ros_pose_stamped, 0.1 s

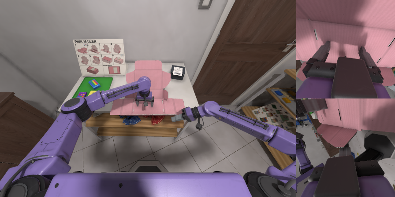R 405 -163 35, -1 82 -58, 1 -58 -82, 0. L 532 22 15, 1 0 -100, -8 -100 0, 94. Base. Head 0 52. Camera 122 -1 611, 62 0 -79, 0 -100 0
right_pose: {position: {x: 0.4046, y: -0.1629, z: 0.0347}, orientation: {x: -0.888, y: -0.006, z: 0.002, w: 0.460}}
right_gripper: {position: 0.0000}
left_pose: {position: {x: 0.5322, y: 0.0219, z: 0.0148}, orientation: {x: 0.999, y: -0.038, z: 0.003, w: 0.000}}
left_gripper: {position: 0.0935}
base: {forward: 0.0000, left: 0.0000, turn_left: 0.000}
head: {pan: -0.001, tilt: 0.909}

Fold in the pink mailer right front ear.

right_pose: {position: {x: 0.4395, y: -0.1783, z: 0.0456}, orientation: {x: -0.911, y: 0.002, z: -0.001, w: 0.413}}
right_gripper: {position: 0.0001}
left_pose: {position: {x: 0.5317, y: 0.0234, z: 0.0033}, orientation: {x: 0.999, y: -0.038, z: -0.001, w: 0.000}}
left_gripper: {position: 0.0940}
